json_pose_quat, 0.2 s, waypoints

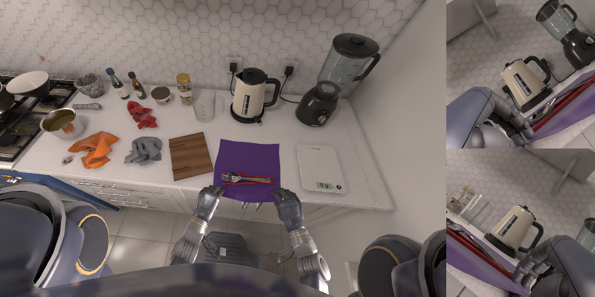R 314 -175 443, 73 23 -64, 61 19 77, 12, tips 16 36 123, 21 61 125, 4 64 125, -12 60 122, -27 62 109. L 314 41 443, 73 -23 -64, -61 20 -77, 1, tips 15 -36 125, 24 -53 125, 6 -50 126, -10 -40 66, -22 -39 59. Base. Head 6 57. Camera 99 6 1095, 54 5 -84, 10 -100 0
{"right": {"position": [0.314, -0.175, 0.443], "rotation": [0.249, 0.537, 0.730, 0.342], "gripper": 0.012, "thumb": [0.016, 0.036, 0.123], "index": [0.021, 0.061, 0.125], "middle": [0.004, 0.064, 0.125], "ring": [-0.012, 0.060, 0.122], "little": [-0.027, 0.062, 0.109]}, "left": {"position": [0.314, 0.041, 0.443], "rotation": [0.251, -0.534, 0.732, -0.340], "gripper": 0.001, "thumb": [0.015, -0.036, 0.125], "index": [0.024, -0.053, 0.125], "middle": [0.006, -0.050, 0.126], "ring": [-0.010, -0.040, 0.066], "little": [-0.022, -0.039, 0.059]}, "base": [0.000, 0.000, 0.000], "head": [0.098, 0.999]}

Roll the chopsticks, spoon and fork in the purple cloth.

{"right": {"gripper": 0.009, "thumb": [0.015, 0.035, 0.125], "index": [0.021, 0.059, 0.126], "middle": [0.004, 0.060, 0.126], "ring": [-0.012, 0.055, 0.122], "little": [-0.027, 0.057, 0.109]}, "left": {"position": [0.314, 0.040, 0.443], "gripper": 0.000, "index": [0.024, -0.048, 0.125], "middle": [0.006, -0.047, 0.126]}}
